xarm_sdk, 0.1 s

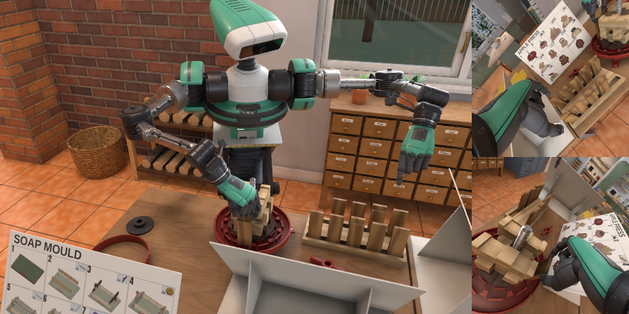R 565 -38 961, -5 2 -100, 33 94 0, 24, tips 16 21 124, 15 74 125, 6 45 62, -10 43 56, -22 41 51. L 507 415 1046, 0 0 -100, -83 56 0, 48, tips 15 -4 125, 15 -92 126, 6 -44 75, -10 -40 66, -21 -39 60. Base. Camera 1321 -72 1598, -86 2 -51, 3 100 -2
right.set_servo_cartesian([565.0, -37.6, 960.7, 179.8, -2.8, 160.7])
right.set_gripper_position(211)
right.move_thumb(15.6, 20.7, 124.4)
right.move_index(15.2, 73.8, 125.4)
right.move_middle(6.2, 45.4, 62.3)
right.move_ring(-9.8, 42.9, 55.6)
right.move_little(-21.7, 41.3, 50.6)
left.set_servo_cartesian([507.1, 414.6, 1045.9, -179.8, -0.1, -124.0])
left.set_gripper_position(429)
left.move_thumb(15.3, -4.3, 124.6)
left.move_index(15.2, -91.9, 125.9)
left.move_middle(6.1, -43.6, 74.6)
left.move_ring(-10.1, -40.0, 65.9)
left.move_little(-21.1, -38.8, 59.8)
base.move(0.0, 0.0, 0.0)

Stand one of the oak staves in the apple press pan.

right.set_servo_cartesian([565.3, -37.7, 960.4, 179.8, -2.8, 160.7])
right.set_gripper_position(235)
right.move_thumb(16.1, 19.2, 124.3)
right.move_index(16.0, 75.0, 125.3)
right.move_middle(6.2, 44.6, 62.9)
right.move_ring(-10.0, 42.8, 55.7)
right.move_little(-21.3, 41.3, 50.6)
left.set_servo_cartesian([509.6, 373.4, 1036.5, -179.8, -0.1, -136.5])
left.set_gripper_position(319)
left.move_thumb(15.3, -15.4, 124.7)
left.move_index(15.2, -83.9, 125.9)
left.move_middle(5.7, -43.6, 74.9)
left.move_ring(-10.1, -40.1, 65.8)
left.move_little(-20.8, -38.7, 59.9)
base.move(0.0, 0.1, 0.0)
